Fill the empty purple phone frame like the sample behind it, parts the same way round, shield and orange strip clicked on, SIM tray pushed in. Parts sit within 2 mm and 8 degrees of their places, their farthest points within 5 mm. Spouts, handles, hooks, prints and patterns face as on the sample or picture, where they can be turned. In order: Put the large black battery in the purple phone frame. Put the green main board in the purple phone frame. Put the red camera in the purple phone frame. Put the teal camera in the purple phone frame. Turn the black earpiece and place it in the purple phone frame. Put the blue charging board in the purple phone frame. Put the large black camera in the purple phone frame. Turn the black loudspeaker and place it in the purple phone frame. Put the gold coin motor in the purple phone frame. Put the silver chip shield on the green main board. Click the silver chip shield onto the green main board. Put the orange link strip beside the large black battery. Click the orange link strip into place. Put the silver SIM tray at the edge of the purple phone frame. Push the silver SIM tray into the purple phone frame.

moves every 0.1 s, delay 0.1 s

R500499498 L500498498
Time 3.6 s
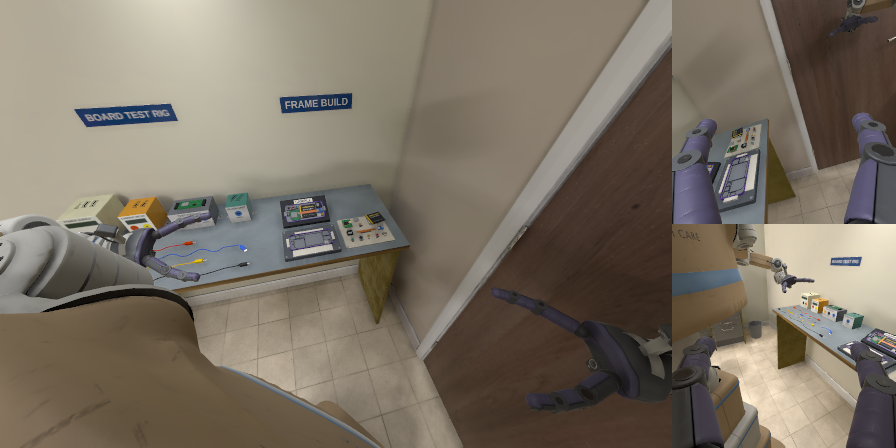C542 R567583280403507523524504597126t500426646i500574647e624571208 L429590331598507516514526404126t500575646i500426647e376557267 E536542

B501500502
B503501509
L501499499 B506503518
B510505526
B513506535
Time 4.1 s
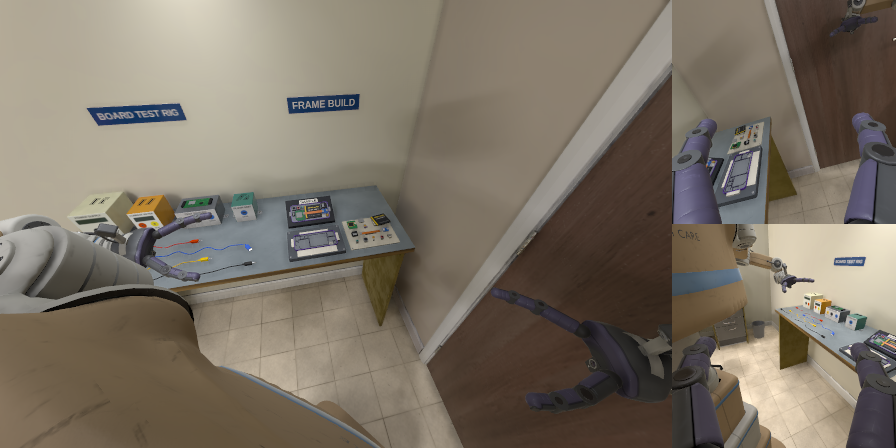C542 R567583280403507523524504597126t500426646i500574647e624571207 L429590331598507516514526404126t500575646i500426647e377557269 E536542

B516507543
B519508550
B520509556
B522511563
B525512568
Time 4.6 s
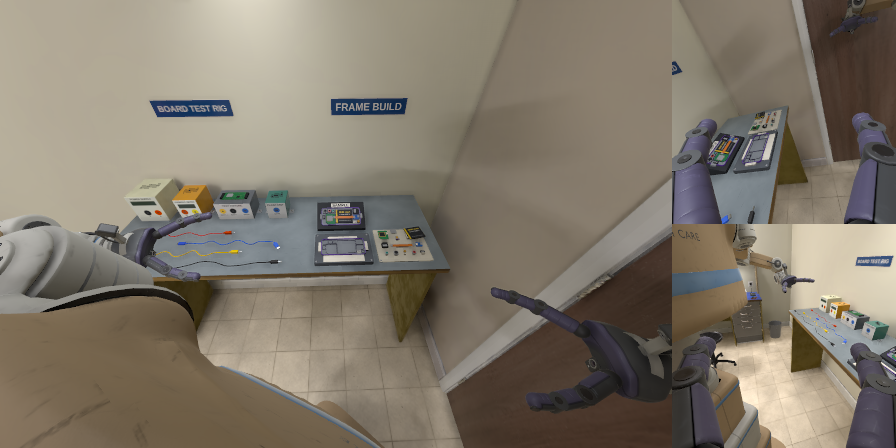C542 R567583280403507523524504597126t500426646i500574647e623571204 L429590331598507516514526404126t500575646i500426647e377557269 E536542

B527513572
B527514575
B528514578
B528514579
B529515581
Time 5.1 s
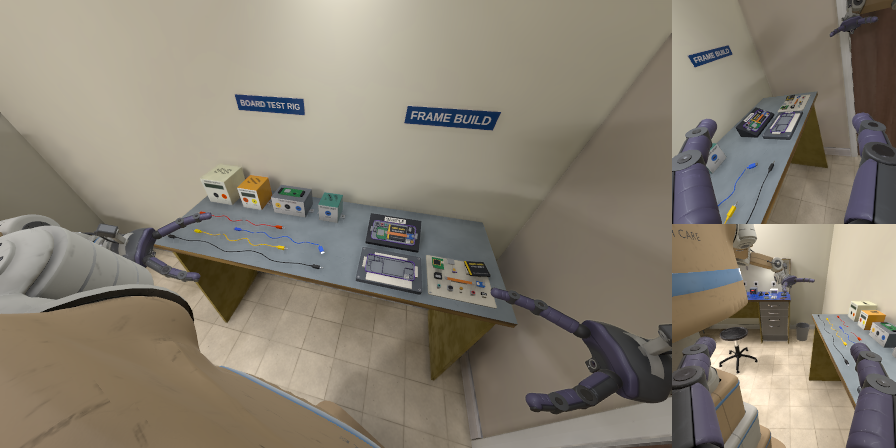C542 R566583280403507523524504597126t500426646i500574647e623571202 L429590331598507516514526404126t500575646i500426647e377557269 E536542

B529514579
B528514578
B527514577
B526513573
B525512569
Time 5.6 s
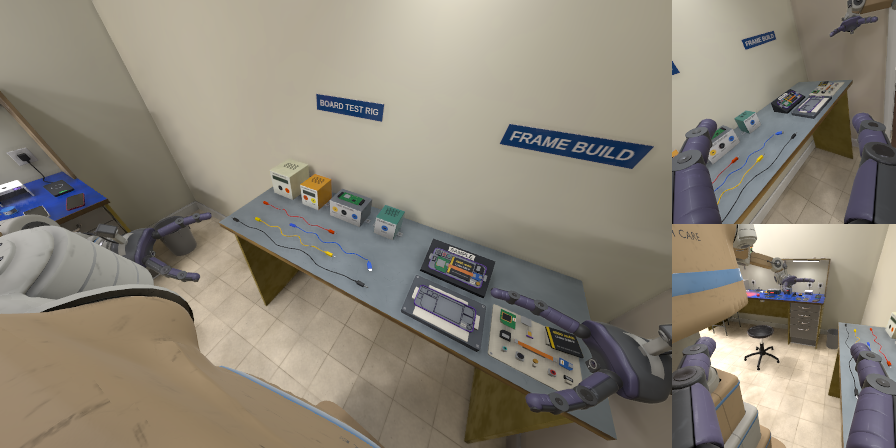C542 R566583280403507523523504597126t500426646i500574647e623571202 L429590331598507516514526404126t500575646i500426647e377557269 E536542

B523511563
B522510559
B519509551
B516507543
B513506537
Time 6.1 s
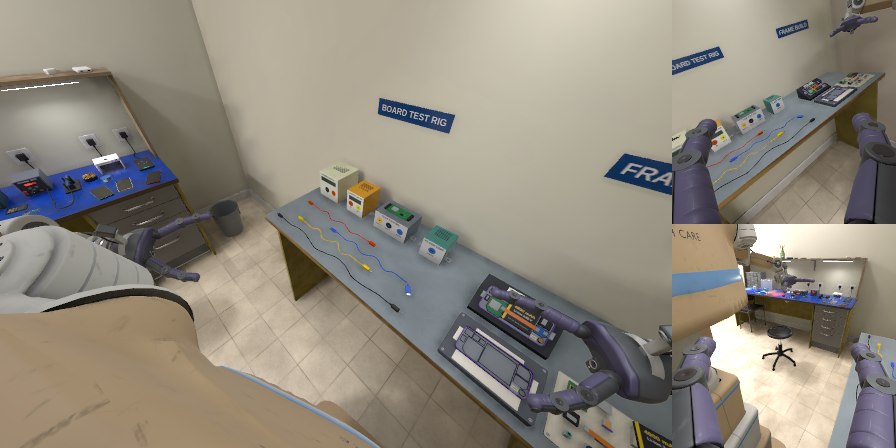C542 R566583280403507523523504597126t500426646i500574647e623571204 L429590331598507516514526404126t500575646i500426647e377557268 E536542

B510505528
B507503519
B504501510
hold
hold
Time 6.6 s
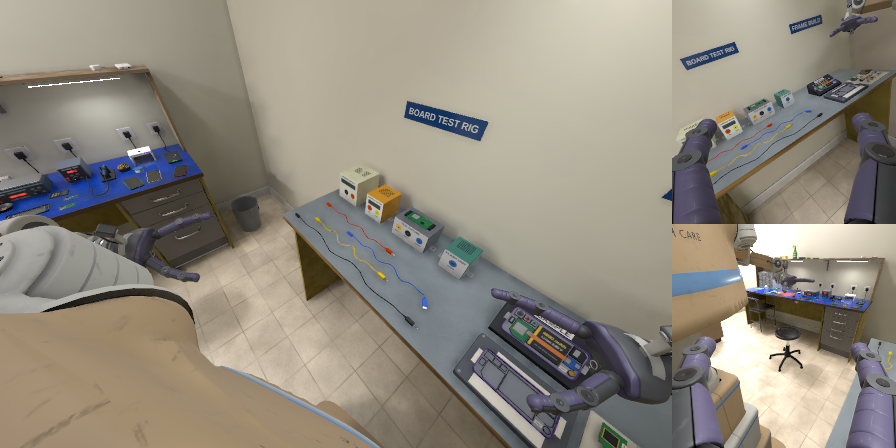C542 R567583280403507523523504597126t500426646i500574647e624571207 L429590331598507516514526404126t500575646i500426647e376557266 E536542

hold
hold
hold
hold
hold
hold
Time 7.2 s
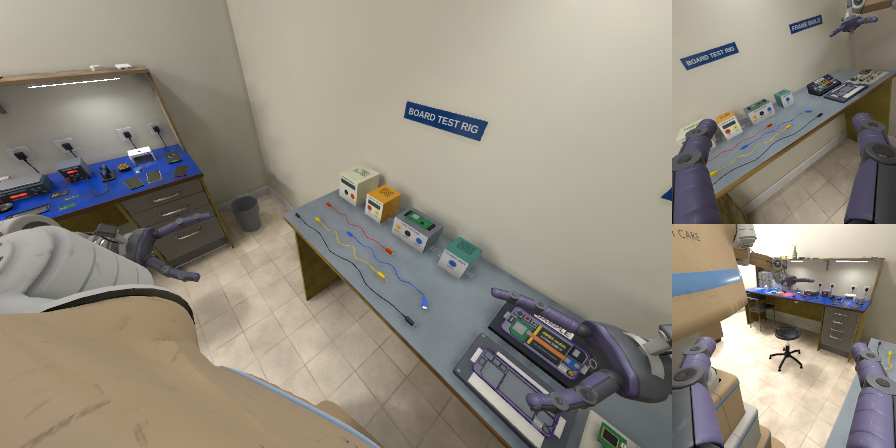C542 R567583280403507523524504597126t500426646i500574647e624571208 L429590331598507516514526404126t500575646i500426647e376557267 E536542

R500499498501500499500
R501501498503500497500
R502503497506500494500
R502505497510499491500
R503507496514498488500
R506509495518497485500
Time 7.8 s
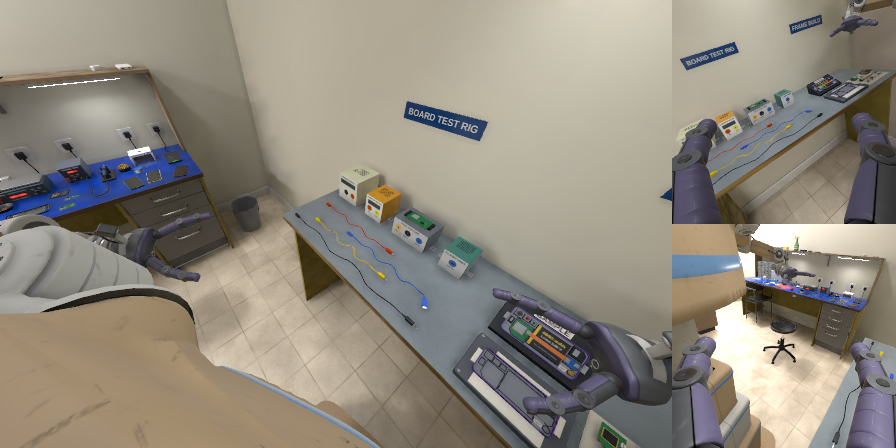C542 R567585280404513524523493597126t500426646i500574647e625570207 L429590331598507516514526404126t500575646i500426647e376557267 E536542

R508511494520496482500e505490498
R510513494523494478500e505489497
R513515493526492475500
R516515492528489473500
R520515491529486471500
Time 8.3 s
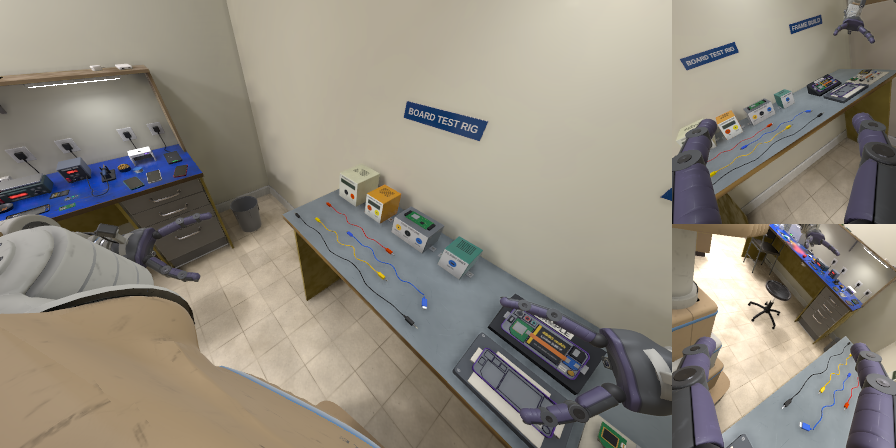C542 R572593277411538525503449586126t500426646i500574647e628564204 L429590331598507516514526404126t500575646i500426647e376557267 E536542

R523516490529483469500
R527515490529479468500
R531514489529476466500
R534512487528473464500
R537509486526469463500
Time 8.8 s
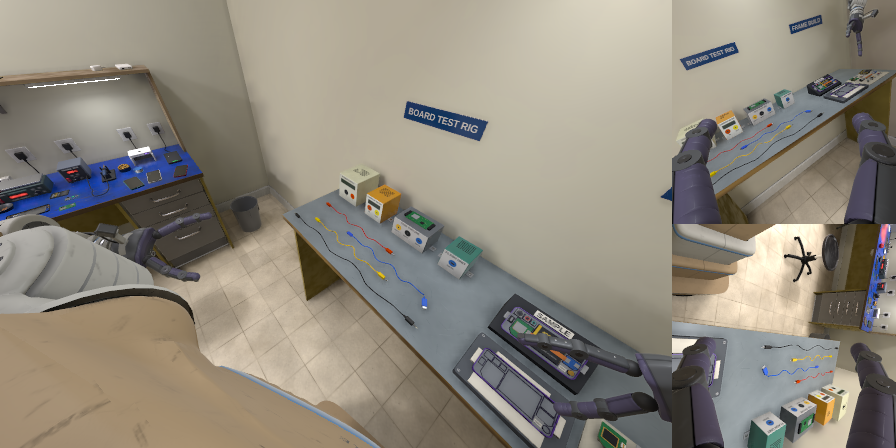C542 R586603273434570528441429538126t500426646i500574647e632554198 L429590331598507516514526404126t500575646i500426647e376557267 E536542

R538506486523467463500
R540504486521465462500
R540501485517463462500e502481484
R542499483513462461500e502481484
R541498482509463462500e501486483
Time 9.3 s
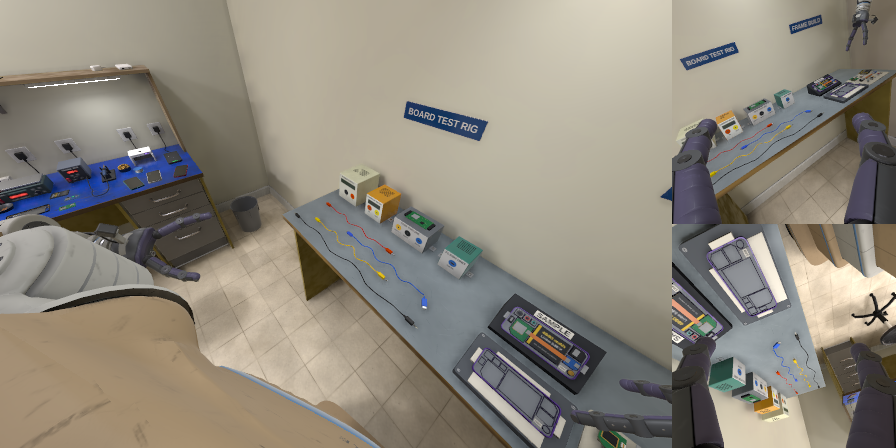C542 R609607266473590534408487463126t500426646i500574647e634544190 L429589331598507516514526404126t500575646i500426647e376557267 E536542

R539497481505463462500e500490483
R538494480501463462500e499490484
R535492481497465465500e499490485
R531490482495468467500e498491488
R529489482493469468500e498495486
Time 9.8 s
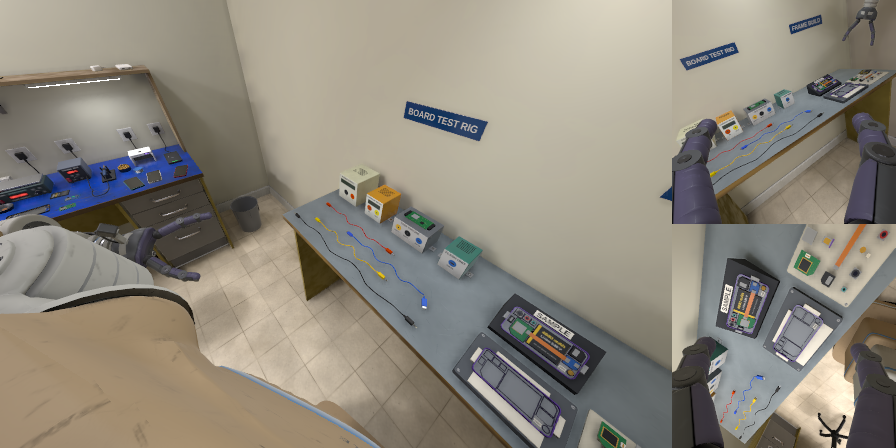C542 R632605256514592536465539415126t500426646i500574647e633538180 L429590331598507516514526404126t500575646i500426647e376557267 E536542

R525489483492472471500e497494486
R522489485491474473500
R518488487491478477500
R515489488491481480500
R512490489491484482500e498496492
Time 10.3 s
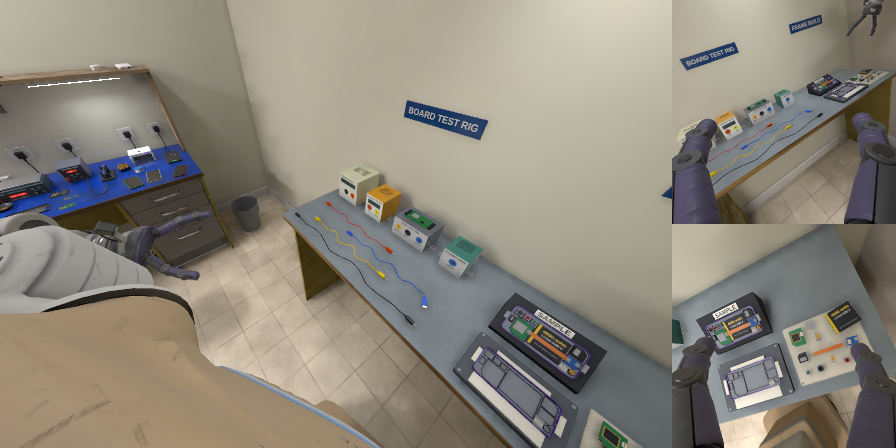C542 R646598248542582538533526409126t500426646i500574647e632535172 L429589331598507516514526404126t500575646i500426647e376557267 E536542

R509491492492487485500
R507493493494490488500
R505496494496493492500
R503497496497496495500
hold
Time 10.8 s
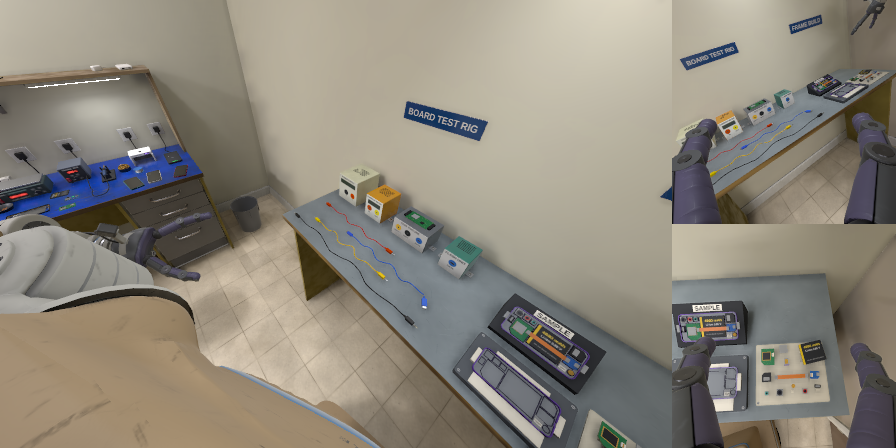C542 R651595244553575539557502418126t500426646i500574647e631535168 L429589331598507516514526404126t500575646i500426647e376557267 E536542

R500498499
hold
hold
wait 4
R500498498
hold
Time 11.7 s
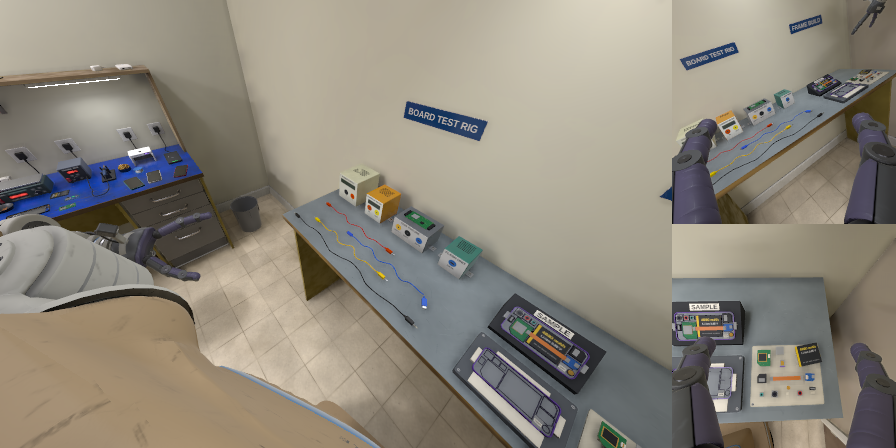C542 R651595244554575539558500418126t500426646i500574647e631535169 L429589331598507516514526404126t500575646i500426647e376557267 E536542

hold
hold
R500501499 L500501499
R499506499e500510499 L500505499e500505500
R499512499e500520500 L500511499e500512500
R500517499e501526500 L500516499e500518500
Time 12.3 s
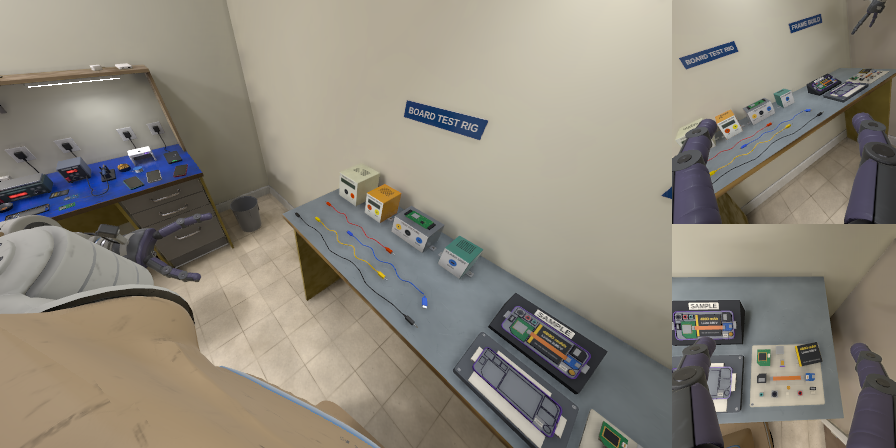C542 R651595244554575539558500419126t500426646i500574647e631535169 L429590331598507516514526404126t500575646i500426647e376556268 E536542

R500521499e500527499 L500521499e500520501
R500524499e500526499 L500524499e500520502
R500522499e500523499 L499522499e500520501
R500520499e500521499 L499520499e500521500
R500520499e500521499 L500520499e500521500
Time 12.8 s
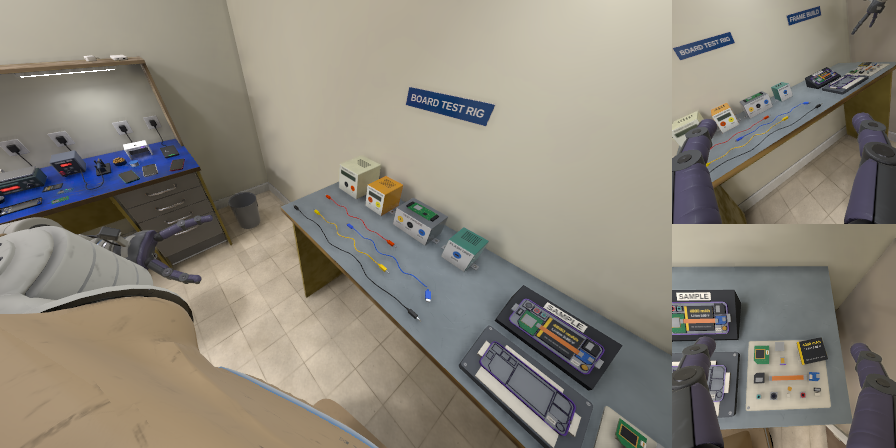C542 R651597244554575539558500419126t500426646i500574647e631538168 L429591331598507516514526404126t500575646i500426647e376556268 E536542

R500520499e500521499 L500519499e500520500
R500519499e500520499 L500519499e500520500
R500519499e500521500 L500519499e500521500
R500521499e500522500 L500520499e500521500
R499520499e500520500 L500519498e500520500
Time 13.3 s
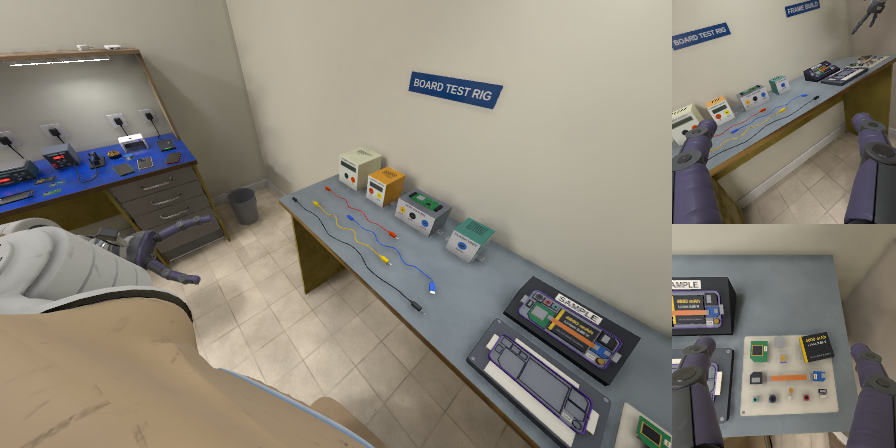C542 R651597243554575539558500419126t500426646i500574647e631538168 L429591331598507516514526404126t500575646i500426647e376555268 E536542

R499517499e500518499 L500517498e500519500
R500517499e500518499 L499517499e500517500
R500518498e500519499 L499518499e500518500
R500518499e500520500 L500518499e501520500
R500515499e500518500 L500515499e501519499
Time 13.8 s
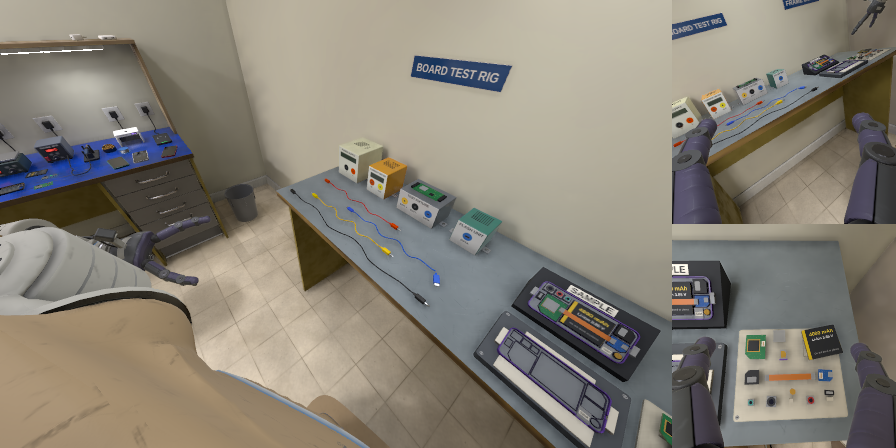C542 R650596242554575539558500418126t500426646i500574647e630538167 L428591330598507516514525404126t500575646i500426647e376555267 E536542

R500511499e500516500 L500511499e500517498
R499505499 L500505499e500510498
hold
hold
hold
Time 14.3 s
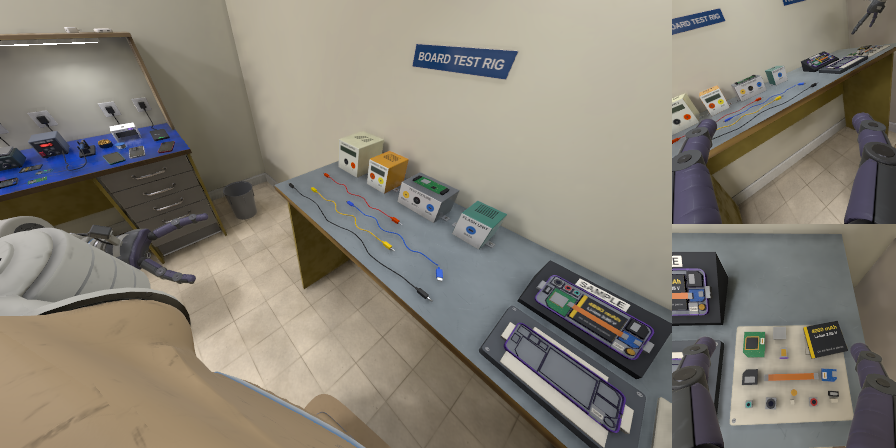C542 R650594242554574539558500419126t500426646i500574647e630538167 L428589329598507516514526404126t500575646i500426647e376555266 E536542

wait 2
E490500
E468502
E437503
E405505
E378506
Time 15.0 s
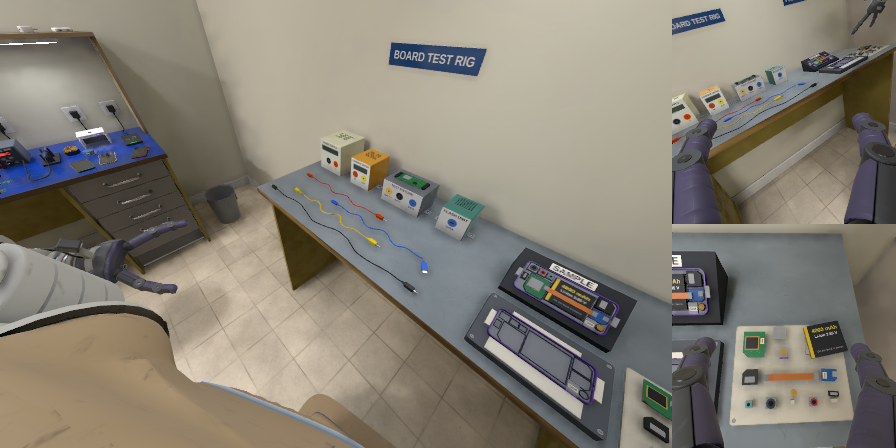C543 R647594259549575545567500426126t500426646i500574647e637538183 L416589320596507528525526407126t500575646i500426647e372555251 E530542

E360507
E351507
R501499499 E353507
E367506
E391505
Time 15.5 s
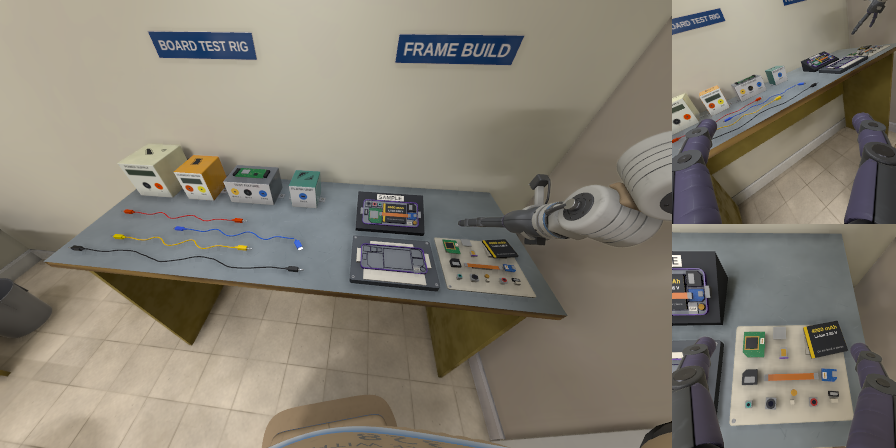C545 R588594349506575566600500491126t500426646i500574647e632537286 L377588238552507585582526448126t500575646i500426647e391555157 E487544

E422503
hold
hold
hold
hold
